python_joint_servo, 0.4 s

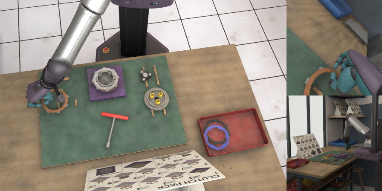R joints 16 59 -21 78 -26 19 69, 591 -363 857, 1 -1 -100, 36 -93 1, 4, tips 18 33 107, 18 59 108, 6 45 62, -10 42 56, -22 42 51. Torso joints 707. Base. Camera 1056 -9 1949, -42 4 -90, 0 100 4
arm.servo_j([0.271, 1.034, -0.372, 1.365, -0.446, 0.327, 1.205])
arm.gripper.move(0.004)
arm.move_thumb(0.018, 0.033, 0.107)
arm.move_index(0.018, 0.059, 0.108)
arm.move_middle(0.006, 0.045, 0.062)
arm.move_ring(-0.010, 0.042, 0.056)
arm.move_little(-0.022, 0.042, 0.051)
torso.move(0.707)
base.move(0.000, 0.000, 0.000)

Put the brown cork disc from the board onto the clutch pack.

arm.servo_j([0.286, 0.882, -0.332, 1.399, -0.439, 0.423, 1.118])
arm.gripper.move(0.000)
arm.move_thumb(0.018, 0.038, 0.104)
arm.move_index(0.019, 0.054, 0.105)
arm.move_middle(0.006, 0.044, 0.063)
arm.move_ring(-0.011, 0.042, 0.056)
